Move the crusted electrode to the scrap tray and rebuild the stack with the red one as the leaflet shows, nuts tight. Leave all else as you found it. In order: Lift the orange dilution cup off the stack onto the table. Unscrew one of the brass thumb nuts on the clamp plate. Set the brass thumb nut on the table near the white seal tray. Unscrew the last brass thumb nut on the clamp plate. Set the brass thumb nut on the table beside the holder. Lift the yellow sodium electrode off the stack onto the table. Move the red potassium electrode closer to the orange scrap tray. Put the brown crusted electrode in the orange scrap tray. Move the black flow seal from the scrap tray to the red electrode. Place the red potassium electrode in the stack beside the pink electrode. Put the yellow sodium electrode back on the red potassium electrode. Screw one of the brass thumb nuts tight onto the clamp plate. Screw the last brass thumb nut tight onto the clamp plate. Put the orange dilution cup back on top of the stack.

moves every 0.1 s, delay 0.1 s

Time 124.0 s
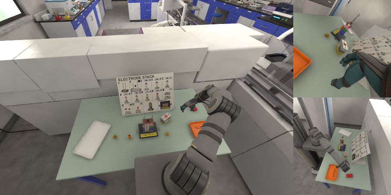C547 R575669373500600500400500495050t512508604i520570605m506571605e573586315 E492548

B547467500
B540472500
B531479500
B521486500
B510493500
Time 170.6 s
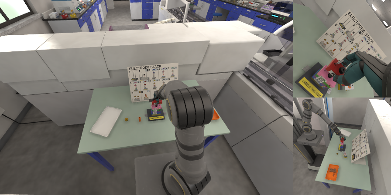C547 R518647377500600499485501599030t513518604i519560605m505560605e524550292 E492548

R501507500
R501506500
R500506500
R500507501
R501507500
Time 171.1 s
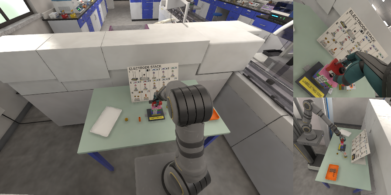C547 R518650377500600499485501599030t513518604i519560605m505560605e525551294 E492548

R501507500
R501507500
R500507500
R500507500
R500506500
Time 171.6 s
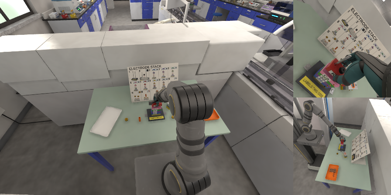C547 R518653377500600499485501599030t513518604i519560605m505560605e527552296 E492548

R501506501
R501506501
R501507500
R500507500
R500506500
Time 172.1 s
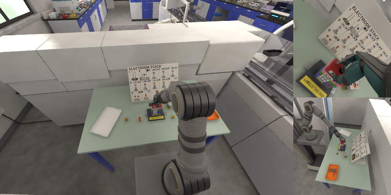C547 R518656377500600499485501599030t513518604i519560605m505560605e530553298 E492548

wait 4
R501500500
hold
hold
Rt502519495i499490498m500491497
R500499500t500502500i500499500m500499500
R500498501t500499500i500501500m500501500
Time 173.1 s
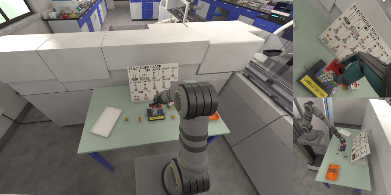C547 R518657377500600499485501599031t513517604i519561605m505560605e531553299 E492548

R500496501t500499500i500502500m500501500
R501485501t500499500i500502500m500502500
R501471500t500498500i500502500m500502500
R500451500t500492500i500507500m500508500
R500439500t500492500i500508500
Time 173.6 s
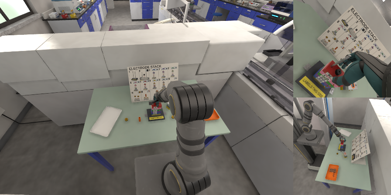C547 R518648377500600499484501599039t513513605i519565605m505565605e525551292 E492548

R504440502500497500500t500494500i500506500
R509453504500492499500t500498500
R519478510499483499500m501501500
R528500516500475499500t500501500i501500500
R537521523500470501500
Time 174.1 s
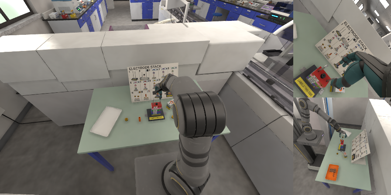C547 R523632380501600498469502595050t513507605i520570605m505570605e527548288 E492548

R544536528501469502500
R548548530501475502500e513535564
R549555529502485501500e516541560
R545557527
R541557524
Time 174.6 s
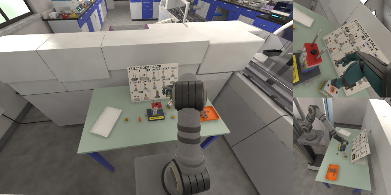C547 R542651391500600500440500580050t513508605i520570605m506570605e533563312 E492548

R533550519
R523540512
R513525506
R505512503
hold
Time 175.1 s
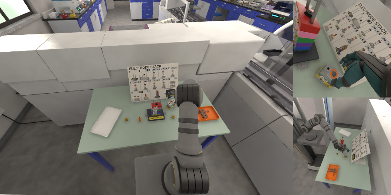C547 R551666397500600500440500580050t513508605i520570605m506570605e538574321 E492548

R500501500
hold
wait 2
R500512500500498500500
R500525500499496500500
R500538500499496500500
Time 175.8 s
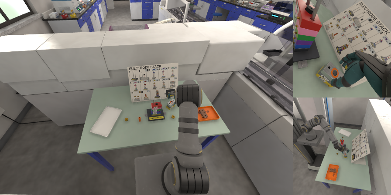C547 R551669397500600500440500580050t513508605i520570605m506570605e539575322 E492548

R500541500
R500536500
R501527499
R500515500
hold
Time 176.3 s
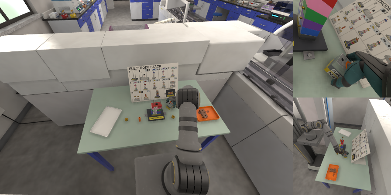C547 R551684397500600499437501578050t513508605i520570605m506570605e542584327 E492548

hold
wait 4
Rt500505500i500495500m500495500
hold
Ri500495500m500495500
Rt500504500i500495500m500495500
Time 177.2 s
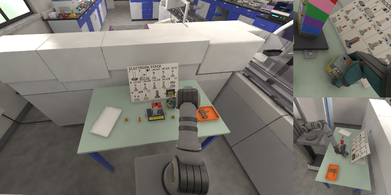C547 R551685397500600499437501578042t513512605i520566605m506566605e542585327 E492548

Rt500504500i500495500m500495500
Rt500504500i500495500m500495500
Rt500504500i500495500m500495500
Rt500501500i500499500m500499500
Rt501513497i499494499m499494498
Rt502526493i498488497m499489496
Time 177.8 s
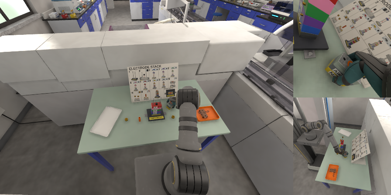C547 R551685397500600500437501578033t513515605i521561606m506561606e542585327 E492548

Rt503534487i498484495m499484493
Rt503532488i498484495
Rt503533488i498482495m500483494
R501499500501500501500
R501492500e497496499
R501478500501501501500
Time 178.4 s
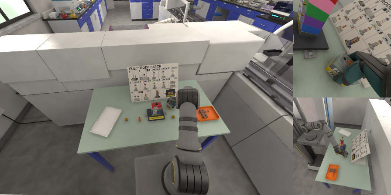C547 R551685397500600500437500578030t513518605i520560605m506560605e543585327 E492548

R498458499500504500500
R496437498500508500500
R492424495500513500500
R488418492500516500500
R481419488499519500500
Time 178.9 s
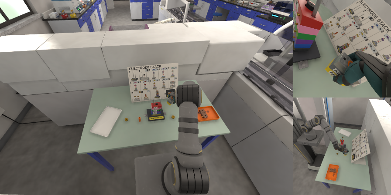C547 R550667396500600501444499583030t512517605i520560605m506560605e538573321 E492548

R473422484499520500500
R463428478500520500500
R454436472500519500500
R447450468500518500500
R442467465500516501500
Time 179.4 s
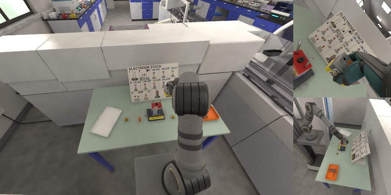C547 R538635389500600501469499595030t512517605i520560605m506560605e528553298 E492548

R448487469500513501500
R462504478500508501500
R479511489499504500500e492500493
hold
R498503499
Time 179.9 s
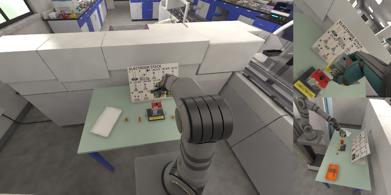C547 R518630377500600501487499599030t512517605i520560605m506560605e526547282 E492548

hold
R501499500500500500500
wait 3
R500500501
R500502501
R500504501499501500500
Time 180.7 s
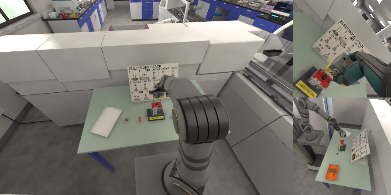C547 R518630377500600500487500599030t512517605i520560605m506560605e525547282 E492548

R501505501
R501505501
R501505502500501500500
R501505501
R500506501
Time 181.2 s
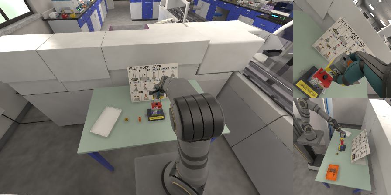C547 R518632377500600500488500599030t512517605i520560605m506560605e524548283 E492548

R500506501
R500506501
R501506501
R501506500
R501506500
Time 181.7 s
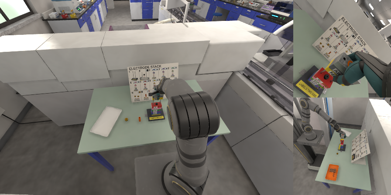C547 R518635377500600500488500599030t512517605i520560605m506560605e523548285 E492548

R500506500
R500506500
R501507501
R501507501499500500500
R501506501
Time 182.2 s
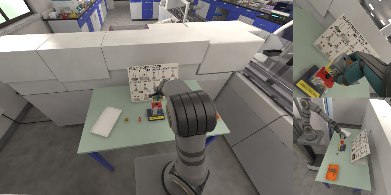C547 R518638377500600500488500599030t512517605i520560605m506560605e523549286 E492548

R500506500
R500506500
R501507501
R501506501
R501506501
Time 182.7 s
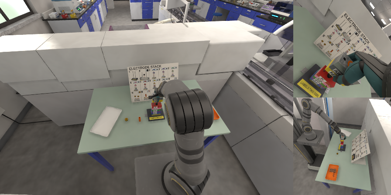C547 R518641377500600499488501599030t512517605i520560605m506560605e522549288 E492548

R500506500
R500506501
R500506501
R501506501
R501507501
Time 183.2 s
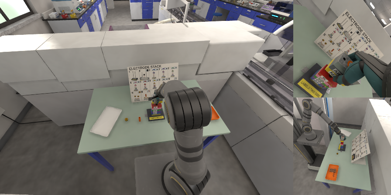C547 R518644378500600499488501599030t512517605i520559605m506560605e522550290 E492548

R500507501
R500506501
R500506501
R500506501
R501507501
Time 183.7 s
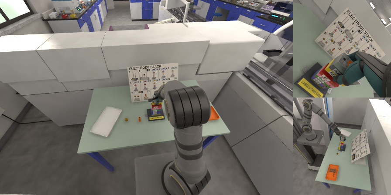C547 R518648378500600499488501599030t512517605i520559605m506560605e523551292 E492548

R501507501
R501507501
R500507501
R500507500
R500506500
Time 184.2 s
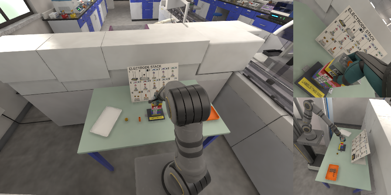C547 R518651378500600499488501599030t512517605i520559605m506559605e524552294 E492548

R500505500
hold
R500502501500500500500
hold
hold
Rt503526492i499487497m499487496
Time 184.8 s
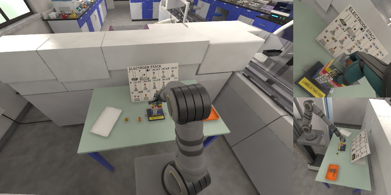C547 R518652378500600499489501599030t512517605i520559605m506560605e525552295 E492548

R500501501t501509498i499496499m500496499
R500500500t500499500i500501500m500501500
R500497500t500499500
R501485500t500499500i500502500m500502500
R501471500t500499500i500502500m500502500
R500454500t500498500i500503500m500503500
R498446500500499500500i500502500m500501500
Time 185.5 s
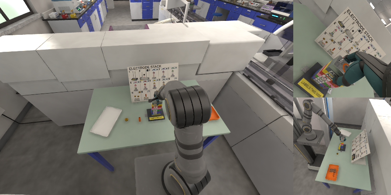C547 R518646377500600499488501599036t512513605i520562605m506562606e523551292 E492548

R491455498500496500500i500501500
R481473495500490500500t500501500i500499500
R465500492500480500500t500503500m499499500
R450520489500470500500
R442537486500462500500
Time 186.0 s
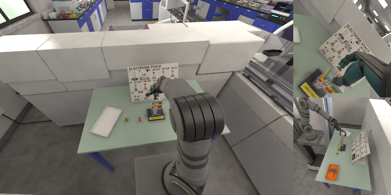C547 R507635375500600500469500595036t512514605i520563605m506563606e524548284 E492548

R439545485500456500500
R439549486500452500500t500501500e486519540
R440551487500450501500e482526545
R441553487500450502500e479533547
R443555487500452502500
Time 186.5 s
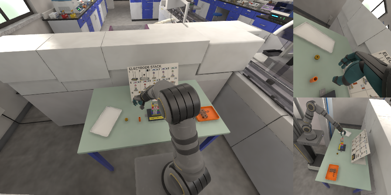C547 R481655369502600500415502553034t512515605i520562605m505562606e518557301 E492548

R447555487500457502500
R452554488500463501500
R464545490500473501500
R476534493500482501500
R489519497
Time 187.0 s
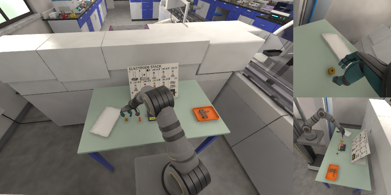C547 R463675364501600500400501507034t512515605i520562605m505562606e511571313 E492548

R496508499500496501500
hold
hold
R501500500
hold
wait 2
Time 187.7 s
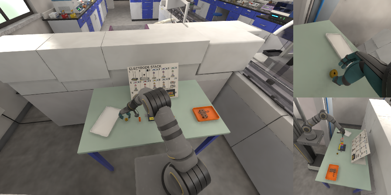C547 R461678364500600500400500502034t512515605i520562605m505562606e509576316 E492548

hold
R501499500
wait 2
R502507500
R502514500501500500500
R502518500
R501517500
R501511500
hold
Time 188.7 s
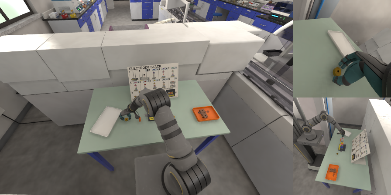C547 R462684364500600501400500502034t512515605i520562605m505562606e509580319 E492548

hold
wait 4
R500500500t500506500i500494500m500494500
R500500501499500501500
Ri500494500m500494500
Rt500505500i500495500m500495500
